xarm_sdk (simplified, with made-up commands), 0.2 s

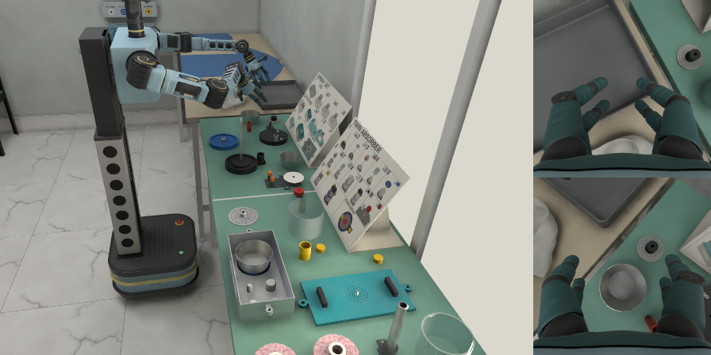R 550 155 112, 46 38 -80, 64 -77 0, 112, tips 19 -65 131, 19 65 131, -19 65 131, -19 -65 131. L 646 358 119, 48 -25 -84, -47 -88 0, 37, tips 19 26 131, 19 -27 132, -19 -26 131, -19 27 132. Base. Camera 192 -1735 885, 19 82 -54, 98 -21 3
right.set_servo_cartesian([549.9, 154.6, 112.0, 179.9, -36.4, 39.5])
right.set_gripper_position(850)
right.move_thumb(18.6, -64.6, 131.2)
right.move_index(18.6, 64.5, 131.2)
right.move_middle(-18.6, 64.6, 131.2)
right.move_ring(-18.6, -64.5, 131.3)
left.set_servo_cartesian([645.5, 357.9, 118.9, -179.9, -33.1, -28.0])
left.set_gripper_position(284)
left.move_thumb(18.6, 26.4, 131.4)
left.move_index(18.6, -27.1, 131.6)
left.move_middle(-18.6, -26.5, 131.5)
left.move_ring(-18.6, 26.8, 131.7)
base.move(0.0, 0.0, 0.0)

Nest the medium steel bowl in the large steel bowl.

right.set_servo_cartesian([542.2, 147.7, 103.5, 180.1, -35.9, 39.5])
right.move_index(18.6, 64.6, 131.2)
right.move_ring(-18.6, -64.6, 131.2)
left.set_servo_cartesian([645.4, 358.8, 118.5, -179.9, -33.1, -27.9])
left.set_gripper_position(281)
left.move_thumb(18.6, 26.8, 131.4)
left.move_index(18.6, -27.3, 131.5)
left.move_middle(-18.6, -26.1, 131.4)
left.move_ring(-18.6, 26.5, 131.7)
base.move(0.0, 0.1, 0.0)
